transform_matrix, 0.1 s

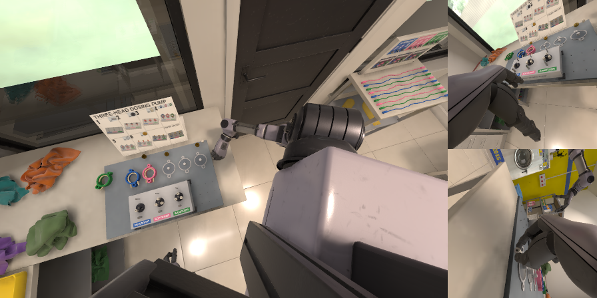R 312 -259 838, 52 38 -76, -37 91 21, 1, tips 14 34 124, 21 57 126, 5 43 67, -12 41 59, -27 39 54. L 250 241 1022, 0 0 -100, -94 34 0, 96, tips 15 12 123, 26 -105 124, 5 -106 125, -16 -106 122, -40 -102 103. Base. Camera 177 -49 1732, 10 -30 -95, -94 -33 0
right matrix: -0.771 -0.366 0.521 0.312 -0.172 0.908 0.383 -0.259 -0.613 0.206 -0.763 0.838; gripper: 0.001; thumb: 0.014 0.034 0.124; index: 0.021 0.057 0.126; middle: 0.005 0.043 0.067; ring: -0.012 0.041 0.059; little: -0.027 0.039 0.054
left matrix: -0.342 -0.940 -0.002 0.250 -0.940 0.342 0.005 0.241 -0.003 0.004 -1.000 1.022; gripper: 0.096; thumb: 0.015 0.012 0.123; index: 0.026 -0.105 0.124; middle: 0.005 -0.106 0.125; ring: -0.016 -0.106 0.122; little: -0.040 -0.102 0.103
base: 0.000 0.000 0.000

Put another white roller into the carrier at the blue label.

right matrix: -0.868 -0.281 0.409 0.312 -0.135 0.927 0.350 -0.250 -0.478 0.249 -0.843 0.839; gripper: 0.000; thumb: 0.016 0.040 0.123; index: 0.020 0.051 0.124; middle: 0.005 0.044 0.068; ring: -0.012 0.041 0.060
left matrix: -0.342 -0.940 -0.002 0.250 -0.940 0.342 0.004 0.240 -0.003 0.004 -1.000 1.022
